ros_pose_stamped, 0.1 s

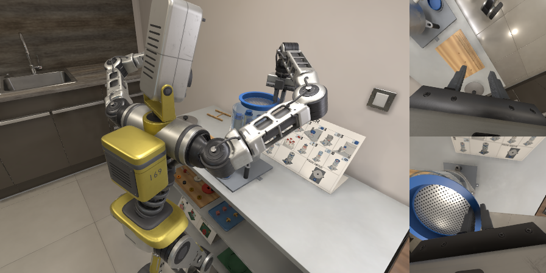R 493 -215 401, 0 0 -100, 7 -100 0, 13. L 402 257 353, 0 -1 -100, -48 88 -1, 50. Base. Camera -381 -483 767, 69 50 -53, 60 -80 3
right_pose: {position: {x: 0.4934, y: -0.2146, z: 0.4008}, orientation: {x: 0.999, y: 0.036, z: -0.001, w: 0.002}}
right_gripper: {position: 0.0134}
left_pose: {position: {x: 0.4024, y: 0.2574, z: 0.3527}, orientation: {x: 0.249, y: -0.968, z: 0.006, w: 0.002}}
left_gripper: {position: 0.0504}
base: {forward: 0.0000, left: 0.0000, turn_left: 0.000}

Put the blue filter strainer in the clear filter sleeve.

right_pose: {position: {x: 0.5073, y: -0.1760, z: 0.3828}, orientation: {x: 1.000, y: 0.005, z: 0.001, w: -0.002}}
right_gripper: {position: 0.0000}
base: {forward: -0.0002, left: 0.0000, turn_left: 0.000}
